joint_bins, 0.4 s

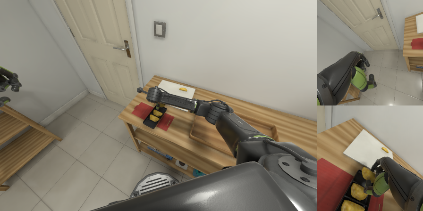R joints 56 24 -69 91 22 -101 98, 540 -142 43, 1 1 -100, 73 -69 0, 15, tips 17 25 107, 18 66 108, 6 45 65, -10 42 58, -22 41 52. L joints -2 111 29 120 98 -72 41, 402 332 376, 1 0 -100, -100 0 -1, 15, tips 17 -26 107, 18 -68 108, 6 -43 74, -10 -40 66, -22 -39 60. Torso joints 448. Base. Head -14 50. Camera 97 -17 592, 62 -16 -77, -24 -97 0

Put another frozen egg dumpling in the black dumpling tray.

123 127 126 128 124 130 133 2 128 128 128 128 128 128 128 128 128 128 128 128 128 128 128 128 128 128 128 128 128 128 39 128 128 128 128 128 128 128 128 128 128 128 128 128 128 128 128 128 128 128 128 128
